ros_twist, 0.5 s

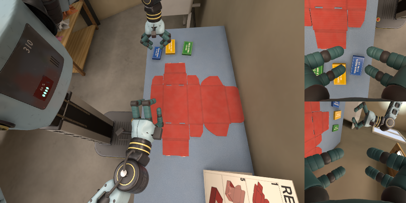R 433 -40 268, 13 97 -21, -26 23 94, 32, tips 19 -24 109, 19 25 110, -19 25 110, -19 -25 110. L 421 289 162, -1 -22 -98, -100 -2 1, 32, tips 19 24 109, 19 -24 110, -19 -24 110, -19 24 110. Base. Camera 495 -213 682, -13 38 -91, 99 6 -12

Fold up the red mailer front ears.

right_twist: {linear: {x: 0.089, y: -0.081, z: -0.099}, angular: {x: -0.32, y: -0.01, z: -0.70}}
right_gripper: {position: 0.032}
right_thumb: {thumb_x: 0.000, thumb_y: -0.005, thumb_z: 0.004}
right_index: {index_x: 0.000, index_y: 0.007, index_z: 0.003}
right_middle: {middle_x: 0.000, middle_y: 0.007, middle_z: 0.003}
right_ring: {ring_x: 0.000, ring_y: -0.007, ring_z: 0.003}
left_twist: {linear: {x: 0.007, y: -0.033, z: -0.051}, angular: {x: -0.11, y: -0.21, z: -0.77}}
left_gripper: {position: 0.032}
left_thumb: {thumb_x: 0.000, thumb_y: 0.005, thumb_z: 0.003}
left_index: {index_x: 0.000, index_y: -0.006, index_z: 0.002}
left_middle: {middle_x: 0.000, middle_y: -0.007, middle_z: 0.003}
left_ring: {ring_x: 0.000, ring_y: 0.007, ring_z: 0.002}
cmd_vel: {linear: {x: 0.000, y: 0.000}, angular: {z: 0.000}}
